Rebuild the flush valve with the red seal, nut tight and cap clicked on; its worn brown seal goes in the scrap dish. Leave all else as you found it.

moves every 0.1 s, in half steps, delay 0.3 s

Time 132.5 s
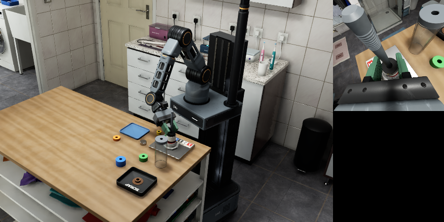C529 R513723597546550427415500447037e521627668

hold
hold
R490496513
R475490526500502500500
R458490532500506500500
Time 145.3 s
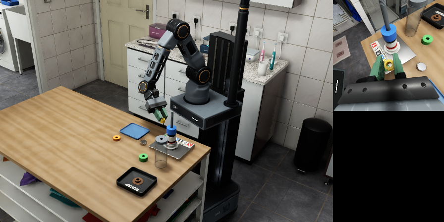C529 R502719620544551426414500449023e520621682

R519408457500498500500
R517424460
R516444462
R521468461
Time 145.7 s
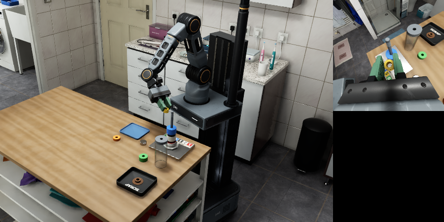C529 R507696609545550426414500448023e533616687

R523488461498498500500
R517510470
R509524483
R503528494
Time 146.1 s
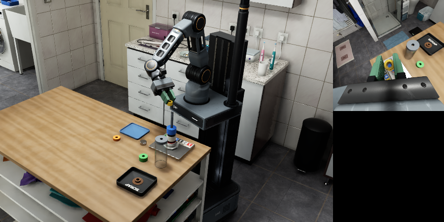C529 R511683601545551427415500447023e539614689

R500524500
R500520502
R500516502
R500514500
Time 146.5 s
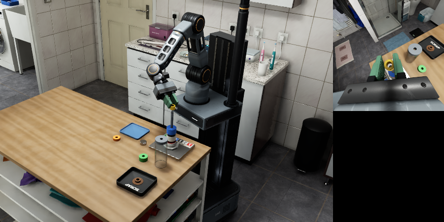C529 R513686597546550427415500447023e537615686

R500514500
hold
hold
R500500500
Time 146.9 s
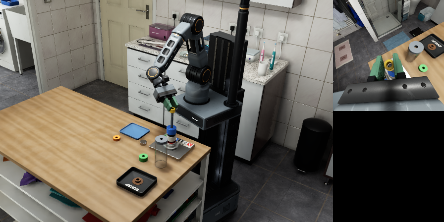C529 R513691597546550426415499447023e536616685

hold
R500502500
R500514500
R500532500
R498552500
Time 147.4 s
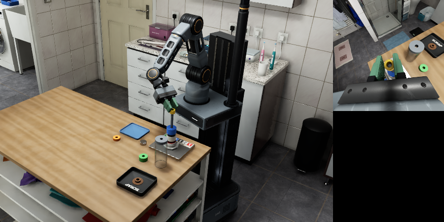C529 R513692597546550427415499447023e535616684

R498564500
R498564500
R500556500502500500500
R500540500
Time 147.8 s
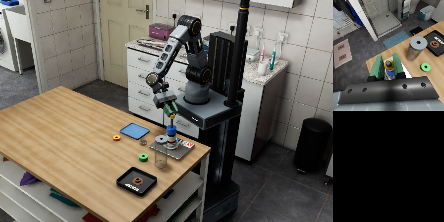C529 R513700597546550427415500447023e532618681

R500526500
R500516502
R500510500500500500523
R500506500
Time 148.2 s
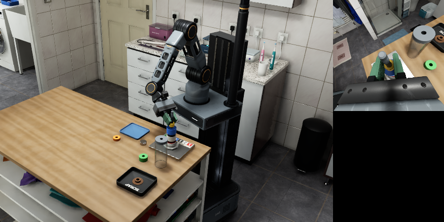C529 R513710597546550427415500447023e527621675

hold
hold
hold
hold
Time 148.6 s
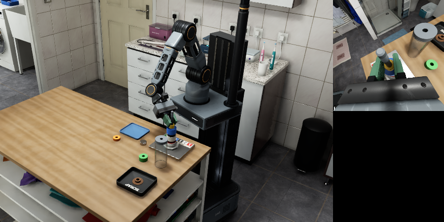C529 R513712597546550427415500447023e526622674

hold
hold
hold
hold
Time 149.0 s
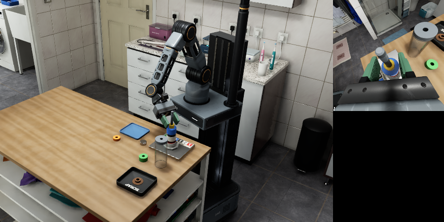C529 R513712597546550427415500447046e526622674

R492490511
R482482521500498500503
R471478530
R461482528500496500505
R455494517500496500500
R449510502500496500500
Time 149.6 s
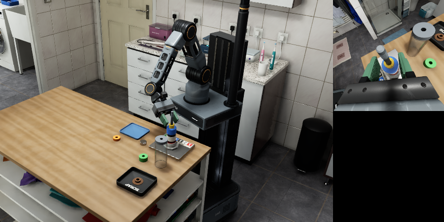C529 R511711599546550427416500446046e526621675

R446528481500496498500
R445544467500496500505
R440554458500496500500
R439558454500496500500
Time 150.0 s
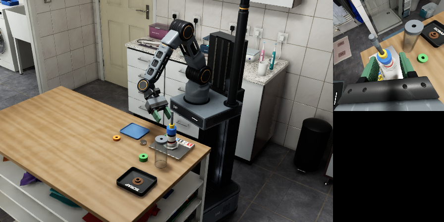C529 R502709602548550428417500444051e522623676

R437560451500496500500
R439562450498496500504
R443558454
R446552459500498502500
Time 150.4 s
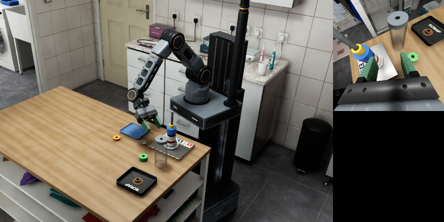C529 R490719594551550430419500441056e510634667

R460538469500498502500
R473526477
R486512488
hold
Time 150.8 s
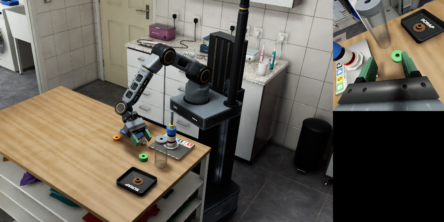C529 R478731584553550432421500439060e500650659

R500500500500500500500
hold
R502502498
R508510491
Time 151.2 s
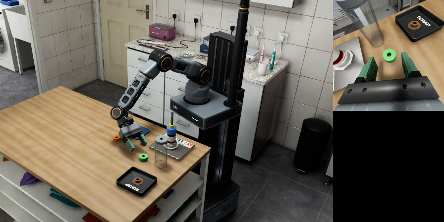C529 R474735581553550432421500438060e497656657

R515520480
R519528473
R521530473
R520528477
R515522480500500500473
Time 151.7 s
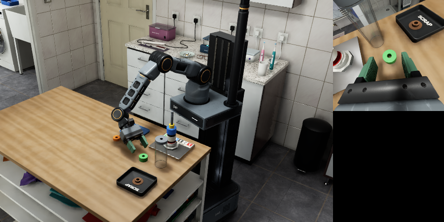C529 R476737579553550432421500438060e498658656

R510514487
R503506494
hold
R500500500
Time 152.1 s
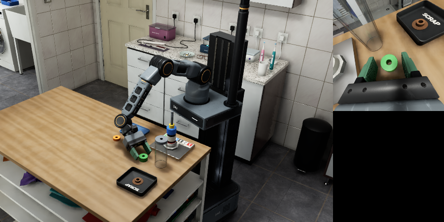C529 R480743574554550432421500438060e499662652

hold
hold
hold
hold
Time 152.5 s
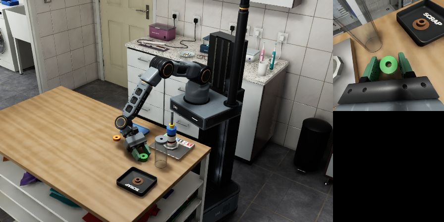C529 R480744573554550432421500438042e499663651

R500480500500500500493
R500456500500500500504
R500426500500502500500
R500406500
R500394500500504500500
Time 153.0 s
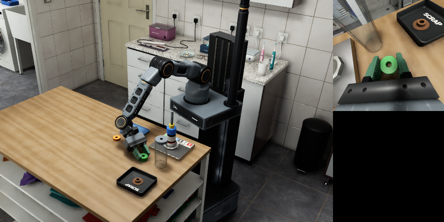C529 R480742573554550432421500438038e499662652

R506392503500504500500
R518394511500504500500
R531400521500504500500
R549410534500504500500
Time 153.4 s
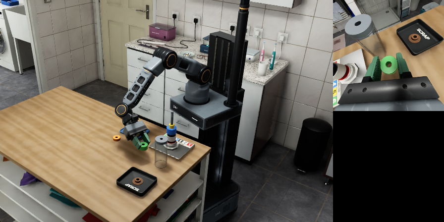C529 R481724574552550431420500440038e503650656

R564424543500504500500
R573436548500504500500
R576442553
R578444555500502498500
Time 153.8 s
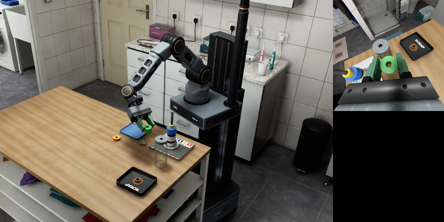C529 R487703578549550429418500443038e513634664

R573448550500504498500
R564458543
R549472532
R529494519500500500500
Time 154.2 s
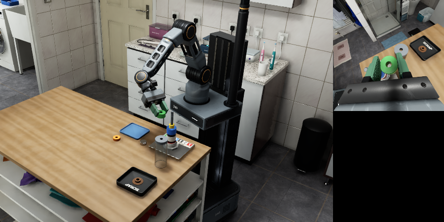C529 R502690589547550427416500445038e528620677

R513512508
R506522503
R500524502
R500520502
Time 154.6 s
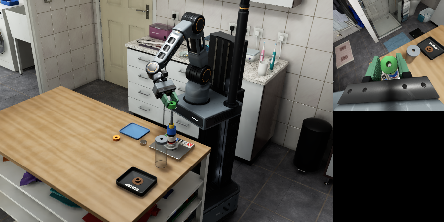C529 R513684596546550427415500447038e537615687

R500518500
R500516498
R500514500
R500508500
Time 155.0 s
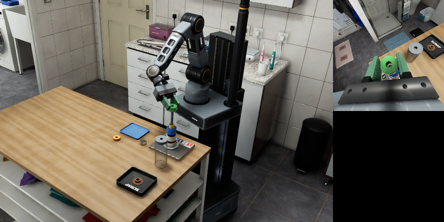C529 R513689597546550427416500446038e536616685

hold
hold
R498518500
R498538500
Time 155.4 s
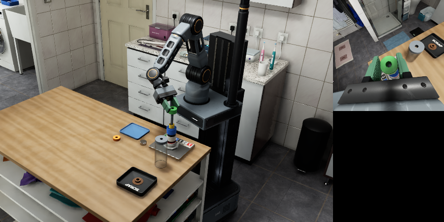C529 R514692597546550427415500447038e535616684

R498556500
R500562502
R500552500
R500534500
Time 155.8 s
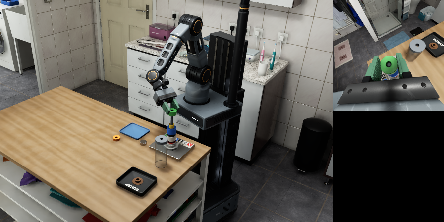C529 R513695597546550427416500446038e533617682

R500520500
R500514502502500500523
R500506500
R500502500
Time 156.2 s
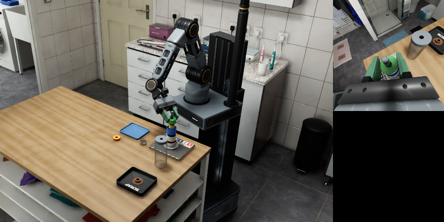C529 R513706597546550427416500447038e529620677

hold
hold
hold
hold
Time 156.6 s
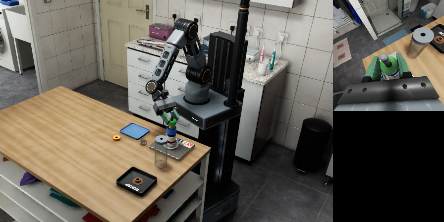C529 R513708597546550427416500446043e528621676

hold
R490494513
R479490527498496500505
R464490533498492500500
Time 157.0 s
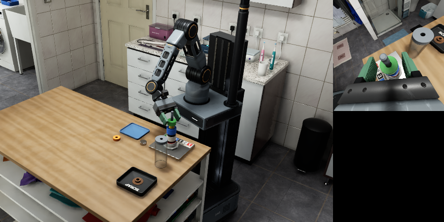C529 R513708597546550427416500447061e528621676

R451492528500492500510
R440500510500492500500
R435508491500490500514
R428518470500490500500
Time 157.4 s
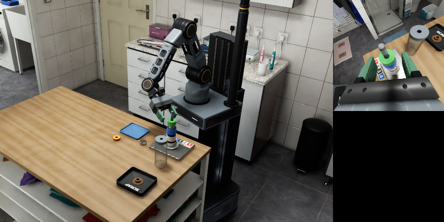C529 R509706601548550428417499444061e526620678

R422524455500490500505
R432530446500488500500
R445536442500488500503
R467542440500490500500
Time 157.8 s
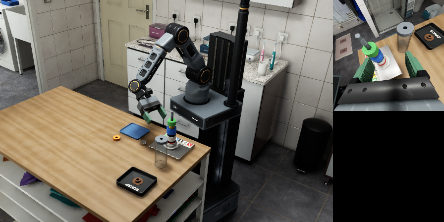C529 R493708599554550432422500438081e517626674

R491546442500490500500
R515548444500490500500
R531548448500492500500
R532538463500494500500
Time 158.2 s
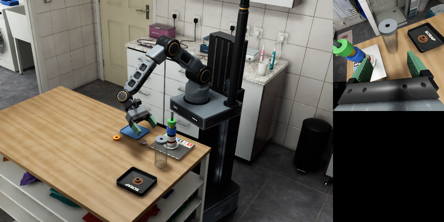C529 R483716587559550437427500432085e506640664

R524524476
R512510488498498502500
R505504497
R500500500500500500500
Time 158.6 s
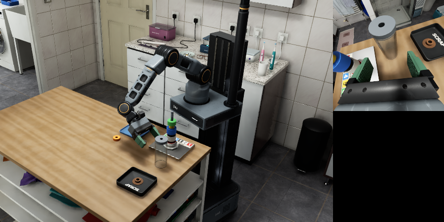C529 R489725577563550441431501427085e505649655

hold
hold
R510506491
R519510483
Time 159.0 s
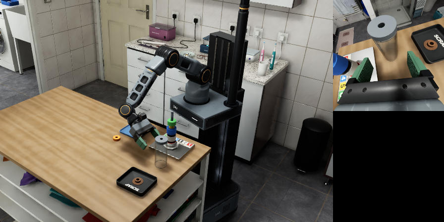C529 R490726576563550441432500427085e505650654

R528514476
R529516472
R529518472
R529518472
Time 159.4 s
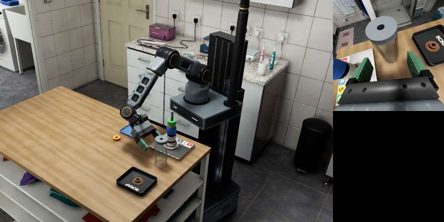C529 R493727574563550441432500427085e506650653

R524514478
R519510483500500500467
R512506490
hold
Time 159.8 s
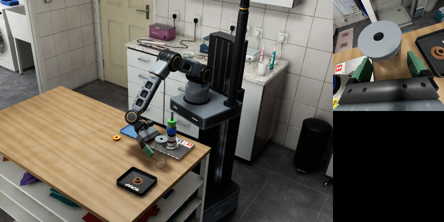C529 R499731568563550441432500427085e508653649

hold
hold
R500500500
hold
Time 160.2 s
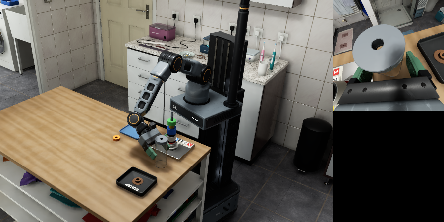C529 R501732566563550441432500427076e509654648

hold
hold
R500480500500500500492
R498454502500502500500
R495424505500504500500
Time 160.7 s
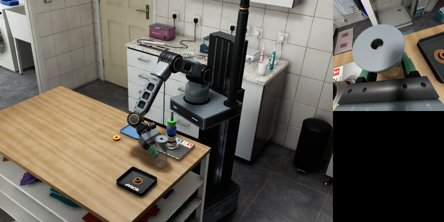C529 R501732566563550441432500427057e509654648

R491404507500508500500
R487392508500510500500
R487388508500510500500
R490388513500510500500
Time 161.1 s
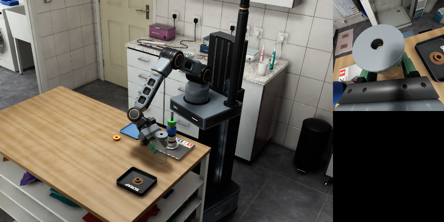C529 R501723567562550440431500428057e511648650

R493390517498510500500
R503394531498510500500
R517406545500512500500
R532420562500512500500
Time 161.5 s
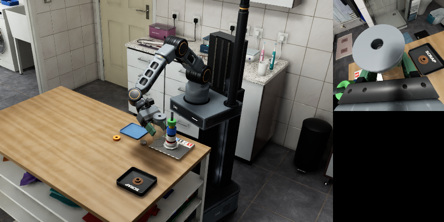C529 R498701569558551436426500433057e516636659

R544436576500510500500
R549454583500510498500
R552464581500510498500
R544476566500506500500
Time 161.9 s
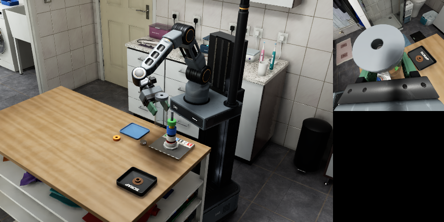C529 R501681578552550431420499440057e526623672

R531490546502504500500
R514512525
R506532511
R502550502
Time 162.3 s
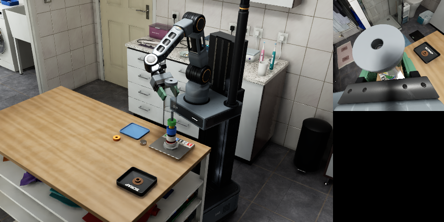C529 R511672594547549427416499446057e539614689

R500558500
R500560500
R500560500
R498562500
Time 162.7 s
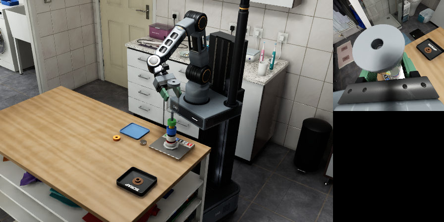C529 R513678598546550427415500447057e540614690

R498560500
R500550502
R500542502
R500532500
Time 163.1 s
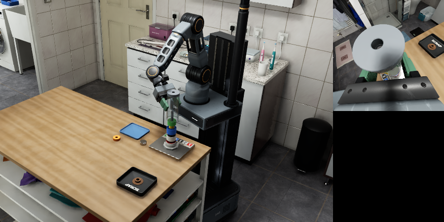C529 R513691598546550427416500446057e535616684

R498524500
R500512500
hold
hold
